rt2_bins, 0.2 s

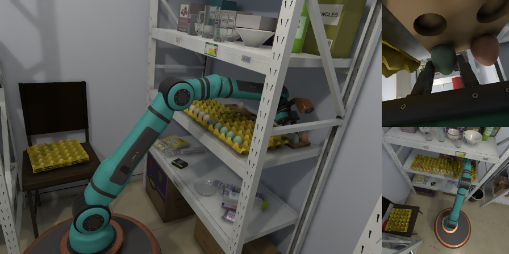R 121 -905 949, -68 -19 -70, 27 -96 0, 40. Base. Camera -827 -140 1410, 89 -24 -39, -22 -97 10

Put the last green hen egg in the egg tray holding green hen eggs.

0 126 136 150 128 128 128 166 128 128 128
